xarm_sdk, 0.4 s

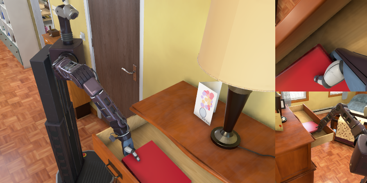R 514 -532 1123, 75 -56 -35, -29 19 -94, 15, tips 10 25 104, 14 52 105, 3 52 106, -11 52 102, -25 53 92. Camera 594 -1233 1998, -9 82 -56, 99 11 0
arm.set_servo_cartesian([513.7, -532.4, 1122.9, -110.3, -1.4, -126.5])
arm.set_gripper_position(157)
arm.move_thumb(10.4, 24.6, 103.9)
arm.move_index(14.1, 52.1, 105.5)
arm.move_middle(3.3, 52.0, 106.3)
arm.move_ring(-11.1, 52.3, 102.0)
arm.move_little(-24.5, 52.9, 92.3)

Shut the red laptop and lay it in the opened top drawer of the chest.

arm.set_servo_cartesian([513.7, -532.0, 1122.1, -110.8, -1.7, -126.5])
arm.set_gripper_position(0)
arm.move_thumb(12.4, 50.6, 92.9)
arm.move_index(16.1, 33.1, 97.5)
arm.move_middle(4.3, 43.0, 101.3)
arm.move_ring(-10.1, 47.3, 99.9)
arm.move_little(-22.5, 48.8, 91.3)
